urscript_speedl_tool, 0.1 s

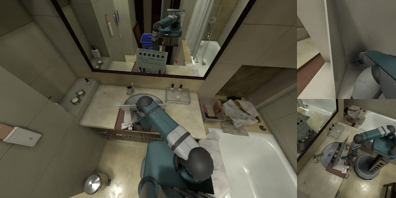R -160 952 425, -73 68 11, 10 -6 99, 96, tips 15 -32 111, 21 121 114, 4 122 115. Base. Head 8 55. Camera 1754, 0 82 57, 100 0 0

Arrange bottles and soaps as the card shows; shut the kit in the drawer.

speedl(in_tool([-0.004, -0.002, -0.001, 0.04, -0.03, 0.04]), a=5)
rq_move(0)
set_thumb([0.000, 0.000, 0.000])
set_index([0.000, -0.008, 0.011])
set_middle([0.000, 0.000, 0.000])
set_base([0.000, 0.000, 0.00])
set_head([0.00, 0.00])
